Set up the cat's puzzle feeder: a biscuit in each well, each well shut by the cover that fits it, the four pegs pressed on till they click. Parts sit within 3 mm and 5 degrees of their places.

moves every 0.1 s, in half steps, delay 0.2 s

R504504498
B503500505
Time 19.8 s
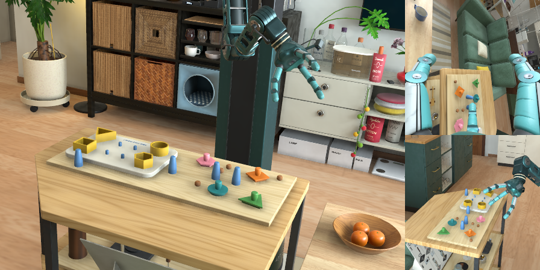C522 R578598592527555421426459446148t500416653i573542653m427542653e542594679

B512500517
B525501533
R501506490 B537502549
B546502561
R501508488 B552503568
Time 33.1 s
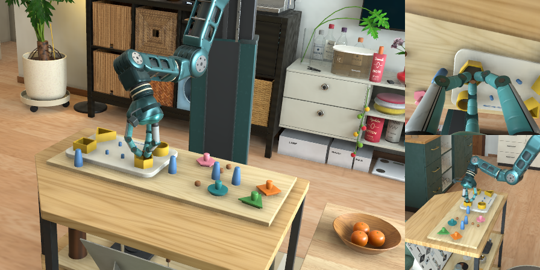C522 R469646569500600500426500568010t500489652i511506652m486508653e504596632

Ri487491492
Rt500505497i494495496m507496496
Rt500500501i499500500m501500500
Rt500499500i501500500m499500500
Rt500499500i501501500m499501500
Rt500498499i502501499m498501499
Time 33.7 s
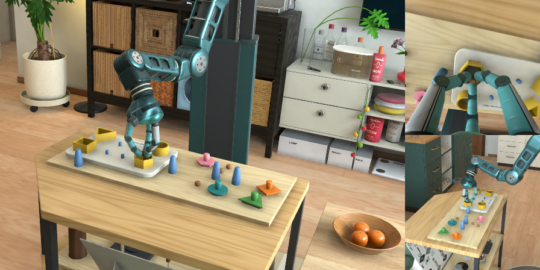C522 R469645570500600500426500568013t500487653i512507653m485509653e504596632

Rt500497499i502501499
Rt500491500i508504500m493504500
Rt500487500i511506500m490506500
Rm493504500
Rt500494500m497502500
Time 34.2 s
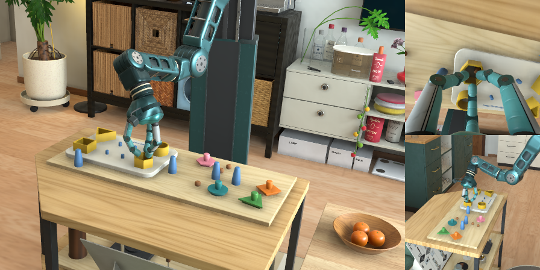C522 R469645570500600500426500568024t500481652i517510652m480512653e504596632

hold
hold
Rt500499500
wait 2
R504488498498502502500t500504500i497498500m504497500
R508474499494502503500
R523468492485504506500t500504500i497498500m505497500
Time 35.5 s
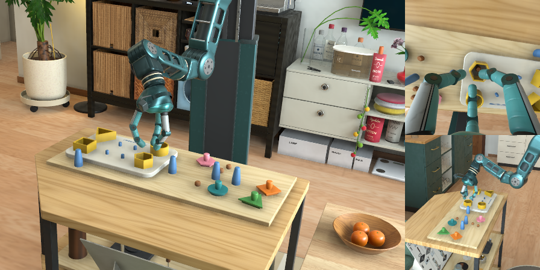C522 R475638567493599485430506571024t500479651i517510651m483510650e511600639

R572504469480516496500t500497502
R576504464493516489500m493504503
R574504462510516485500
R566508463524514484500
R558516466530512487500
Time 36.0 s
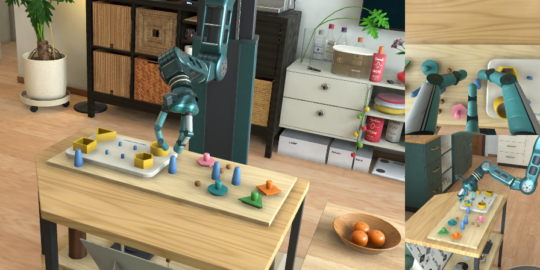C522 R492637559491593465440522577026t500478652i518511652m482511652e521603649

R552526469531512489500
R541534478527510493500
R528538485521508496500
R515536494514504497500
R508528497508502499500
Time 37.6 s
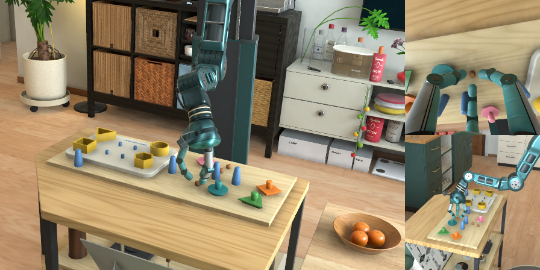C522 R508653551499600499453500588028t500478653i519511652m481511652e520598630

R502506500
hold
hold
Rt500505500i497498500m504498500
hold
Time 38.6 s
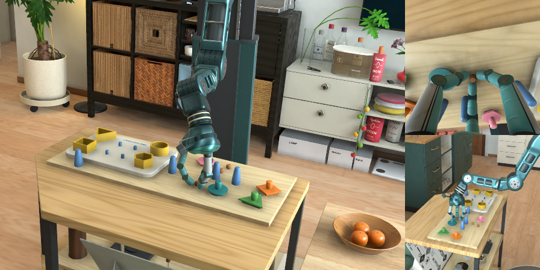C522 R508656550500600499453500588017t500484653i515509653m485508653e520598630

Rt500502499i497498499m503498499
Rt500506496i492495495m508495495
Rt500510493i487492491m513492491
Rt500511494i486492491m514492491
Ri487493492m513493492
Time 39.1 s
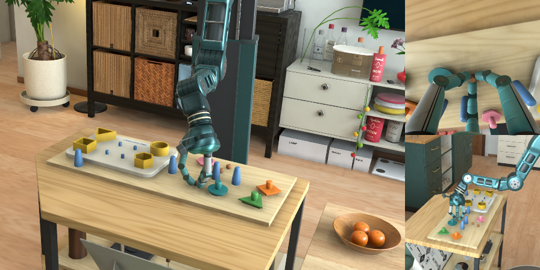C522 R507656550499600500453500588011t500487652i513507652m488507652e520598630

R504504500i487493493m512493493
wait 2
R504490500498502500500
R502472502496502500500
R497452506486502501500
R491442513478504502500
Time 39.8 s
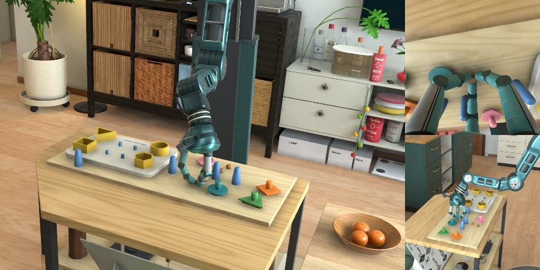C522 R508654551500600499454501589010t500487652i512507652m488507652e520598630

R477444524469506505500
R466452535465506506500
R453470545465506508500
R444484552469508509500
R433496559479512510500
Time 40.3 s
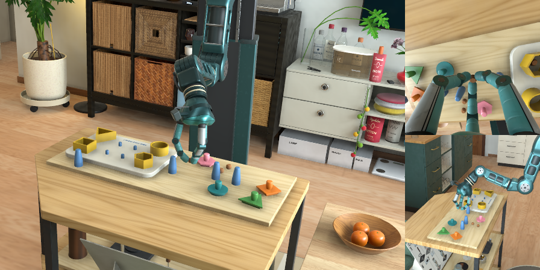C522 R501640556496597474457521588010t500487652i512507652m488507652e522603644

R425500564491514509500
R421504566499514508500
R419504564503514506500
R419504564505516507500
R419502564507516509500
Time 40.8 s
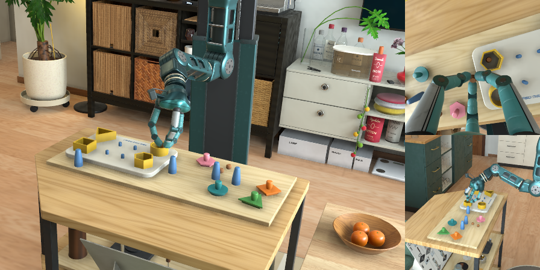C522 R481639573486592463464530588010t500487652i512507652m488507652e527604661

R421504566507516509500
R421502566507514507500
R419502564512514503500
R417502560516514498500
R422502554523512488500
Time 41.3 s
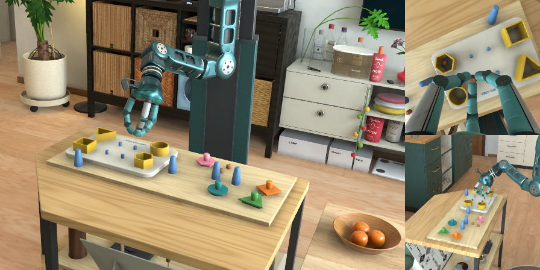C522 R459639591476592469474524593010t500487652i512507652m488507652e528604662

R430504549528510481500
R437506542529508477500
R444510538525506476500
R454516533518506480500
R465524526514504483500
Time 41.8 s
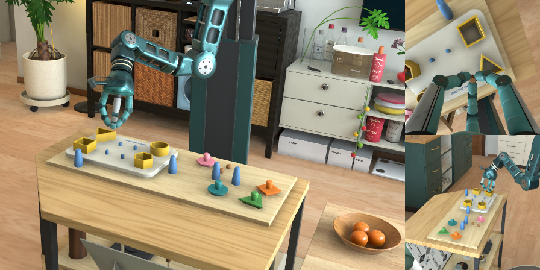C522 R441640605489599491485508599010t500487652i512507652m488507652e511603654

R480528516509502489500
R493524505507502495500
R502514500
hold
hold
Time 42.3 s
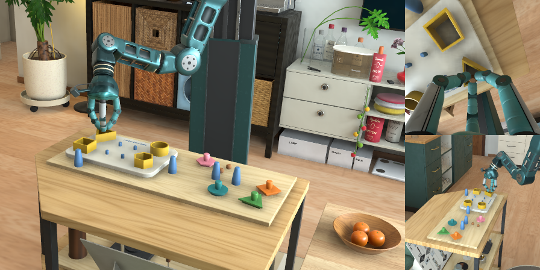C522 R434645611500600500488500599010t500487652i512507652m488507652e499599651

R504502498t500505498i493496497m507496497
Rt500499500i499500500m501500500
Ri501500500m499500500
Rt500499500i501501500m499501500
Rt500498499i502501499m498501499
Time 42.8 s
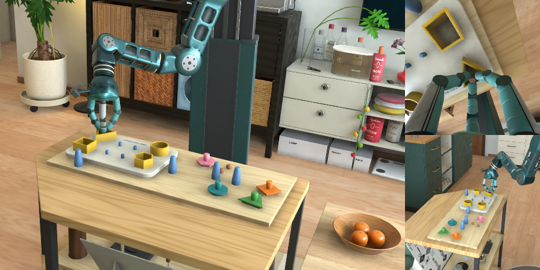C522 R434645611500600500488500599013t500486652i513508653m487507652e499599651

Rt500497499i502501499m498501499
Rt500491500i507504500m493504500
Rt500488501i510505501m490506501
hold
Ri505503500
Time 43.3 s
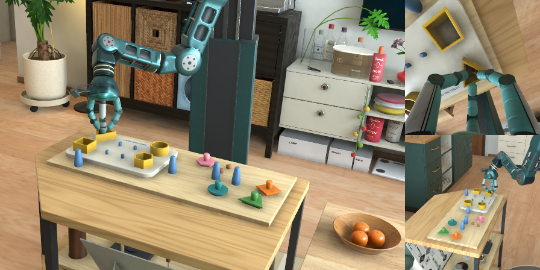C522 R434645611500600500488500599025t500479652i518510652m482510652e499599651

hold
hold
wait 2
R512492497498498502500t500505500i496498500m505497500
R523484492495498506500
R544486487491496513500t500505500i496498500
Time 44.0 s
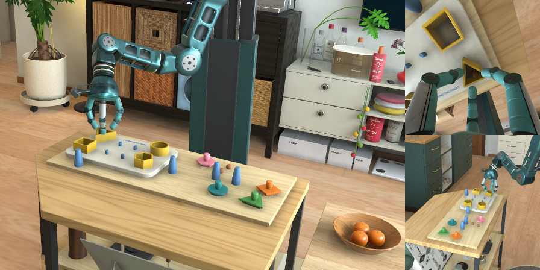C522 R434645611500600500488500599040t500472652i525514652m476514653e499599650

R564492483486494519500t500503499i497498499m504498498
R578500482482492522500t500508497i490494496m511494495
R585502479479490524500t500500501i499499500m500500501
R591504477477488524500t500498501m497502501
R595504474478486520500m495503502
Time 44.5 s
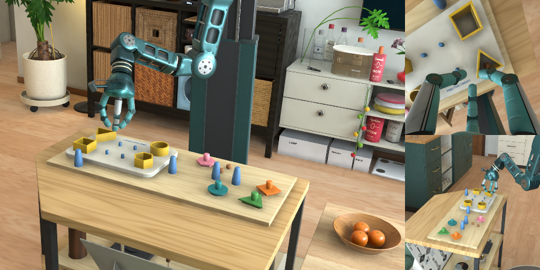C522 R445642607488599490483508598024t500480651i518511651m483510651e514603656

R602506470483484510500
R606506467490480501500
R606504465494480495500
R606504463497480494500
R608504463497478492500
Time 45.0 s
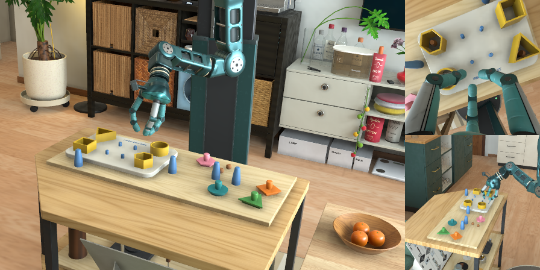C522 R469642600477593472469521593027t500478652i519511652m481511652e537604668

R610506463497478490500
R610506463499478490500
R610504463501480490500
R609504461509480489500
R607504461519482488500
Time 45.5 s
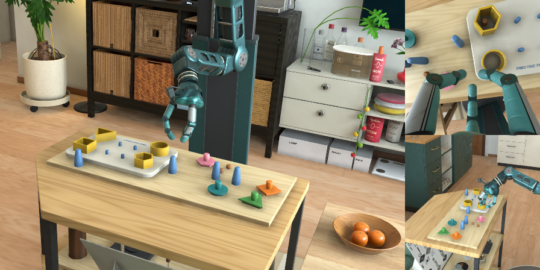C522 R496642591489593466453525585028t500478652i519511652m481511652e539602678

R601506462527484491500
R592510465529488493500
R577518472523492496500
R561522478516494500500
R539524488510496501500
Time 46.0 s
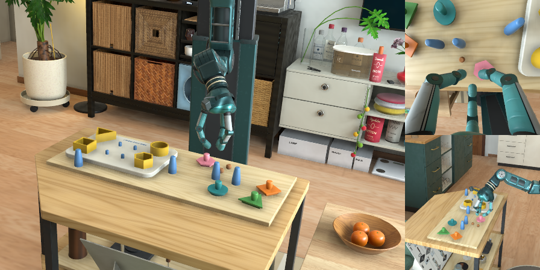C522 R522643583501598480442517580028t500478652i519511652m481511652e528604671

R521522494
R508516497502500498500
hold
hold
hold
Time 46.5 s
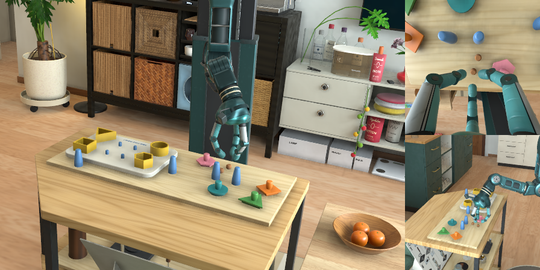C522 R530648580502599488440511579028t500478652i519511652m481511652e527604665

R504514498506500503500
R504524496512500503500
R504532496516500504500
R502534496518500502500
R504532496512500501500
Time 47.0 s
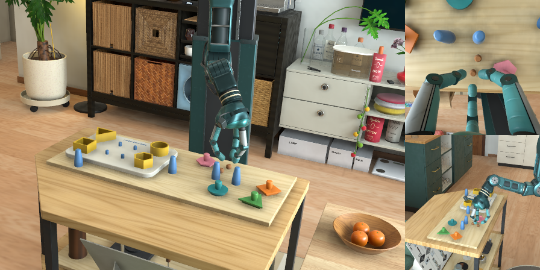C522 R530650580501600493439506579028t500478652i519511652m481511652e527604663

R504526498506500501500
R504516500
hold
hold
hold
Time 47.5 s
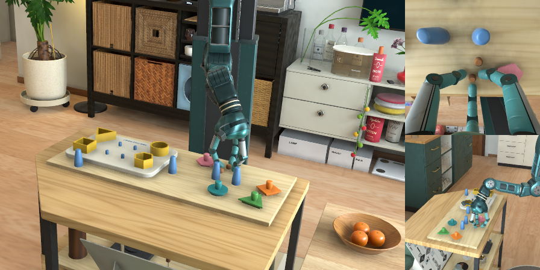C522 R530656580500600499439501579027t500478652i519511652m481511652e527604659

Rt500502500i498499500m501499500
Rt500505500i496498500m503498500
hold
Rt500505500i496498500m504498500
Rt500505500i496498500m504498500
Rt500505500i496498500m504498500
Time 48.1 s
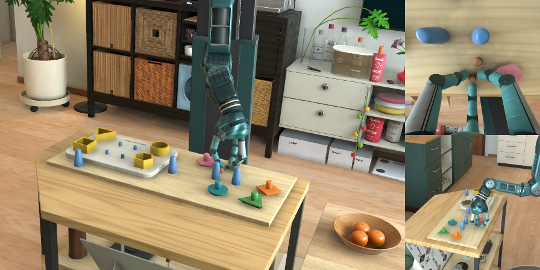C522 R530656580500600499439501579021t500482652i516509652m483510652e526604659

Rt500505500i496498500m504498500
R502506496t500505500i496498500m505497500
Rt500502499i498499499m503498499
Rt500505497i493496496m508495496
Rt500509494i488493492m513492492
